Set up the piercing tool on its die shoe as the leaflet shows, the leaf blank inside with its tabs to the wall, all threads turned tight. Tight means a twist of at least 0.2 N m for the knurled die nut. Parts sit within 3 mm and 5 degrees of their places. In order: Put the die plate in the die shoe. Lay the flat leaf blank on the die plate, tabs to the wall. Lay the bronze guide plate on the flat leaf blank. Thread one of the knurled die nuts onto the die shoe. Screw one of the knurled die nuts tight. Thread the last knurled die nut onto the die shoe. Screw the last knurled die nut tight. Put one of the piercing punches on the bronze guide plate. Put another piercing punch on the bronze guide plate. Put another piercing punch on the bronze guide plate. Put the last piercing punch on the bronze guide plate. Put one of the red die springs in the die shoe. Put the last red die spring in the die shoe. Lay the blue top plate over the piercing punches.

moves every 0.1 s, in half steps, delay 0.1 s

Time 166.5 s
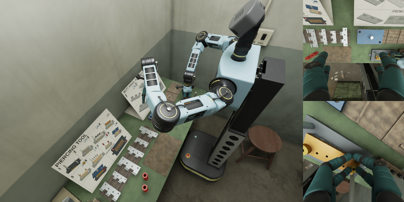C548 R550729462500600500495500600003t519489630i519508629m481512630r481488630e583638521 L484659404500600500549500587111t519566631i519434631m481434631r481566631e502611330

R529454548500484500500t500493501
R541466577500472500500r500495500
R552482604500462500500m500502500r500499500
R558490619500458500500e637474544
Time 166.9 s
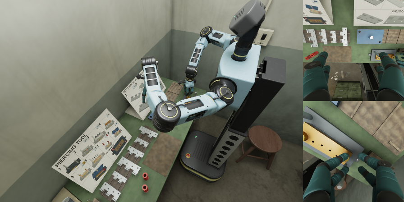C548 R555722470500600499485501599021t519481631i519519631m481519631r481481631e591633526 L484658404500600500549500587111t519566631i519434631m481434631r481566631e502611330

R563496625500454500500e655492532
R566500629500452500500e662500517
R567504627502452499500e654500503
R565506624503454500500e636498490
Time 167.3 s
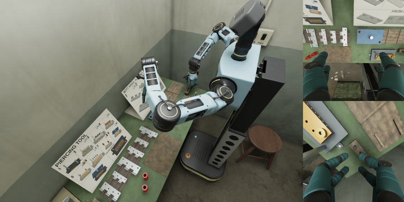C548 R565721491499600499460501592022t519481631i519519631m481519631r481481631e616630532 L484658404500600500549500587111t519566631i519434631m481434631r481566631e502610330

R559510616503458500500
R551514600502464499500
R536520570502474499500
R523520543502484499500
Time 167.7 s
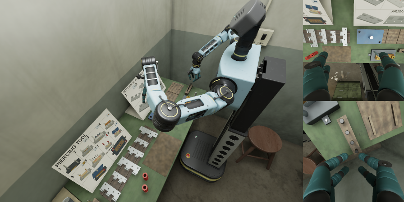C548 R574723510500600499440501580022t519481631i519519631m481519631r481481631e637629530 L485658404500600500549500587111t519566631i519434631m481434631r481566631e502611330

hold
hold
hold
hold
R496506495
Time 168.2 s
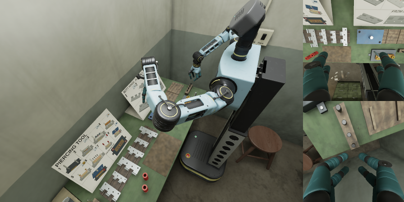C548 R576725514500600499436501577022t519481631i519519631m481519631r481481631e639629529 L484658404500600500549500587111t519566631i519434631m481434631r481566631e502611330

R493514490
R487524487503498500500
R485534484
R487540487
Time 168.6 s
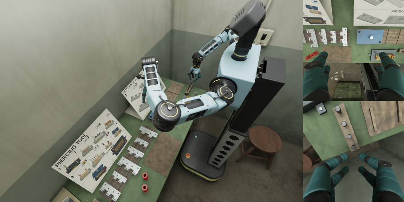C548 R575727513500600500436500577022t519481631i519519631m481519631r481481631e637630530 L484658404500600500549500587111t519566631i519434631m481434631r481566631e502611330

R491542492
R498538494
R500530497e487518500
R502518499
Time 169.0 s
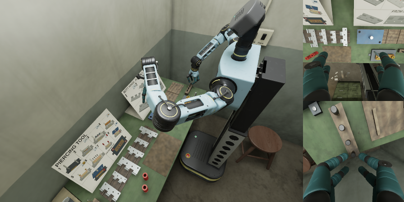C548 R573734511500600501435500576022t519481631i519519631m481519631r481481631e630632531 L484658404500600500549500587111t519566631i519434631m481434631r481566631e502611330

hold
R502502499
hold
hold
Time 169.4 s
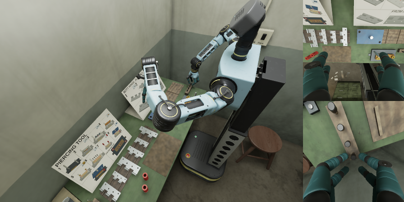C548 R573737511500600501435500576022t519481631i519519631m481519631r481481631e630634531 L484658404500600500549500587111t519566631i519434631m481434631r481566631e502611330

R503500500
R504500499497500500500t500505500i500495500m500495500r500505500
hold
R503498500t500505500m500495500r500505500
Rt500504500i500495500m500495500r500504500
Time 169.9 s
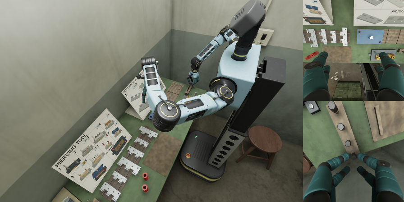C548 R573737511500600499435500576015t519485631i519516631m481516631r481485631e630634531 L484658404500600500549500587111t519566631i519434631m481434631r481566631e502611330

Rt500504498i500495498m500495498r500506498
R502500499t500502500i500497500m500498500r500502500
Rt500503499i500496498m500496498r500505498
Rt500506498i500491497m500492497r500508497
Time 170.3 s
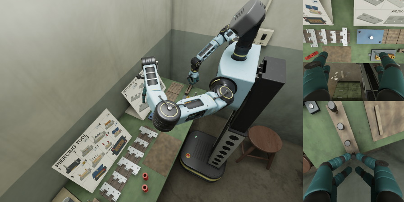C548 R573737511500600499435501576010t519487631i519513631m481512630r481489631e630634531 L484658404500600500549500587111t519566631i519434631m481434631r481566631e502611330

R502498499t500509497i500487495m500488495r500511495
R502488499t500508497i500488495
R500472497t500508497i500488495r500507497
R500448493m500494497
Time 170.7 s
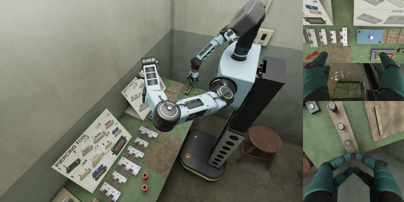C548 R574736511500600499435501576007t519489631i519512630m481506629r481494629e630634531 L484659404500600500549500587111t519566631i519434631m481434631r481566631e502611330

R495426484t500507498i500489496m500495498r500506498
R487418457500496500500t500506498i500490496r500505498
R478422429500492500500m500496498
R468440401500490500500t500505498i500492497m500497499r500503499
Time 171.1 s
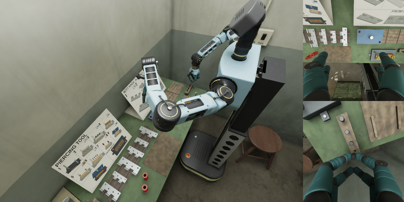C548 R572724508500600499435500576007t519489631i519512631m481506629r481494629e635631530 L485658404500600500549500587111t519566631i519434631m481434631r481566631e502611330

R463458385502488499500t500504499i500494498m500499500r500501500e417504513
R458474373500486500500t500503499i500495498e389510509
R459484370500486500500t500502499i500496498m500501500r500499500
R459488370500486500500i500497499m500501500r500499500
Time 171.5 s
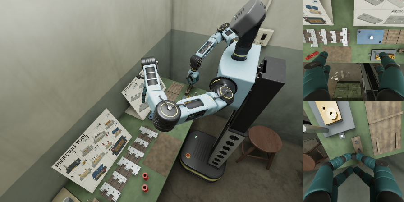C548 R566718489500600500429500571008t519488631i519512631m481507629r481493629e623632532 L484659404500600500549500587111t519566631i519434631m481434631r481566631e502610330

R459490370498486501500t500501499i500497499m500502500r500498500
R460492369498486501500t500503499i500496499m500500501r500500499
R460494369498486501500t500505498i500492497m500496498r500504498
R460498369497486500500t500508497i500488495m500492497r500508497
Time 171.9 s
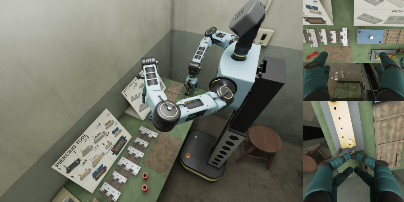C548 R558716468500600501424500565008t519488631i519513631m481508630r481492629e601636529 L484658404500600500549500587111t519566631i519434631m481434631r481566631e502610330

R460504372497486500500m500492496e377530425
R464518384498488501500m500493497
R470532405498490501500i500489496m500494498
R481538436t500506498i500490496m500495498r500504498
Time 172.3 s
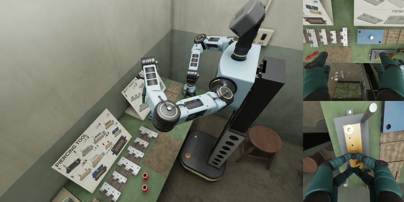C548 R552718447501600501419500559007t519489631i519512631m481507629r481494629e580642517 L484659404500600500549500587111t519566631i519434631m481434631r481566631e502610330

R492536466t500505498i500491496m500496498
R499524488i500492497m500497498r500503499
Rt500504499m500497499r500502500
Ri500493497m500498499
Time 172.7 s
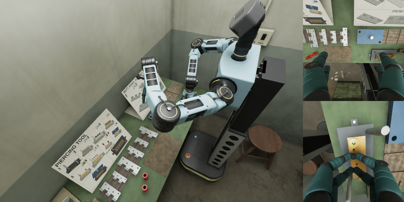C548 R550723441501600500418501558007t519489631i519512631m481507629r481494629e573646510 L484659404500600500549500587111t519566631i519434631m481434631r481566631e502610330

Rm500497499r500502499
Ri500494498m500498499r500501499
Rt500503499i500495499m500499500r500500499
R503500500501498502500t500502499i500497499m500501500r500498500
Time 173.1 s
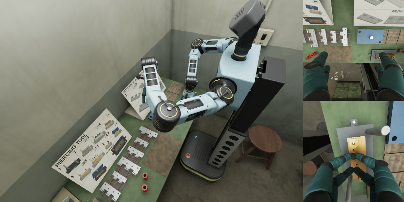C548 R550723441500600500418501558008t519488631i519512631m481507629r481493629e573646510 L484659404500600500549500587111t519566631i519434631m481434631r481566631e502610330

R503502500i500497499m500502501r500498501
R503504500
R503508500t500503499i500495498m500499500r500501500
R503510500t500505498i500493497m500496498r500504498
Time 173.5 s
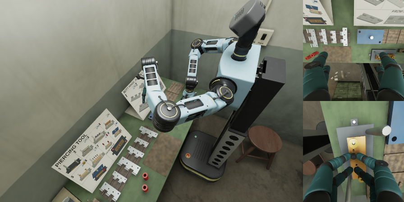C548 R550724441500600500418500557009t519488631i519513631m481509630r481491630e573646510 L484659404500600500549500587111t519566631i519434631m481434631r481566631e502610330

R503512500i500492497
Ri500493498m500497499r500503499
Ri500492497r500503499
R503502500t500506498i500491496m500496498r500504498
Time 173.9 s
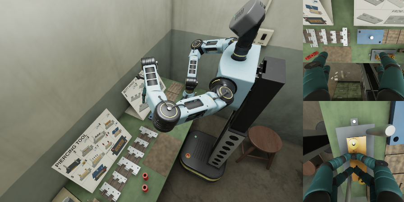C548 R550726441500600500418500557008t519489631i519512631m481507629r481493629e573647509 L484659404500600500549500587111t519566631i519434631m481434631r481566631e502610330

Rm500496498
Rt500505498i500492497r500503499
Rm500497499
hold
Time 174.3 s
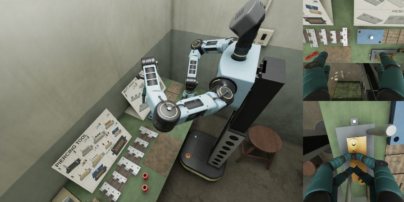C548 R550726441500600500418500557007t519489631i519512631m481507629r481493629e573648509 L484659404500600500549500587111t519566631i519434631m481434631r481566631e502610330

hold
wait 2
Ri500493497m500498499
Rr500502499
Rt500504499i500493498
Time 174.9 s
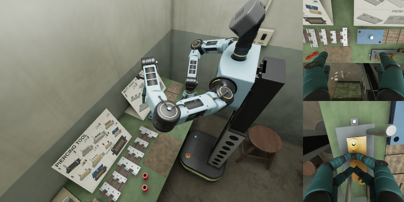C548 R550726441500600500418500557007t519489631i519512631m481507629r481493629e573648509 L484659404500600500549500587111t519566631i519434631m481434631r481566631e502610330

hold
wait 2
R501504502t500503499i500494498m500499500r500501500
R501508502i500496498m500501500r500499500
R503510500t500502500i500497499m500502501r500499501
